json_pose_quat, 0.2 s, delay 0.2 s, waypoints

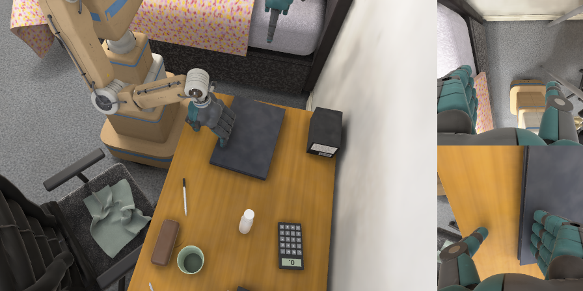R 511 -343 46, 16 -1 -99, 98 -9 15, 100, tips 0 -64 181, 43 61 184, 14 61 184, -14 61 184, -43 61 184. L 653 242 96, 0 0 -100, 0 -100 0, 156, tips 0 97 180, 43 -93 183, 14 -93 183, -14 -93 183, -43 -93 183. Camera 677 -910 1055, -11 45 -89, 97 24 0
{"right": {"position": [0.511, -0.343, 0.046], "rotation": [0.055, 0.736, 0.673, 0.055], "gripper": 0.100, "thumb": [0.000, -0.064, 0.181], "index": [0.043, 0.061, 0.184], "middle": [0.014, 0.061, 0.184], "ring": [-0.014, 0.061, 0.184], "little": [-0.043, 0.061, 0.184]}, "left": {"position": [0.653, 0.242, 0.096], "rotation": [0.001, -1.000, 0.000, 0.001], "gripper": 0.156, "thumb": [0.000, 0.097, 0.180], "index": [0.043, -0.093, 0.183], "middle": [0.014, -0.093, 0.183], "ring": [-0.014, -0.093, 0.183], "little": [-0.043, -0.093, 0.183]}}

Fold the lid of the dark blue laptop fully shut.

{"right": {"position": [0.510, -0.344, 0.044], "rotation": [0.060, 0.736, 0.672, 0.058], "gripper": 0.099, "thumb": [0.000, -0.065, 0.181], "index": [0.043, 0.061, 0.183], "middle": [0.014, 0.060, 0.183], "ring": [-0.014, 0.060, 0.183], "little": [-0.043, 0.060, 0.183]}, "left": {"position": [0.653, 0.241, 0.096]}}
